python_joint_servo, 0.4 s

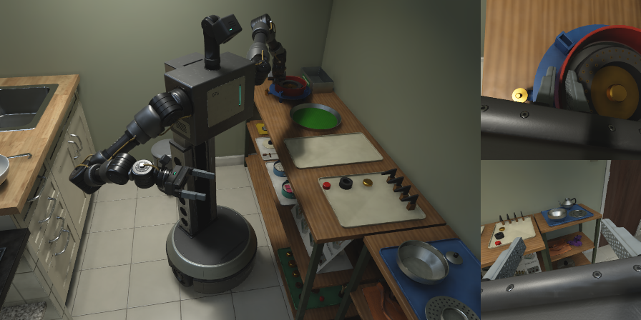R joints -29 52 50 142 -39 3 -108, 413 -364 328, 83 56 -7, 56 -82 14, 110. L joints 62 134 -130 95 -31 -26 4, -221 797 96, -42 49 -76, 75 66 2, 16. Torso joints 757. Base. Camera 1031 -878 1061, -53 58 -62, 72 69 2
right.servo_j([-0.507, 0.905, 0.865, 2.486, -0.677, 0.053, -1.878])
right.gripper.move(0.110)
left.servo_j([1.089, 2.343, -2.266, 1.662, -0.534, -0.454, 0.070])
left.gripper.move(0.016)
torso.move(0.757)
base.move(0.000, 0.000, 0.000)

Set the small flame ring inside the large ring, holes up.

right.servo_j([-0.505, 0.906, 0.862, 2.486, -0.677, 0.052, -1.878])
left.servo_j([0.944, 2.394, -2.108, 1.802, -0.552, -0.456, 0.057])
left.gripper.move(0.056)
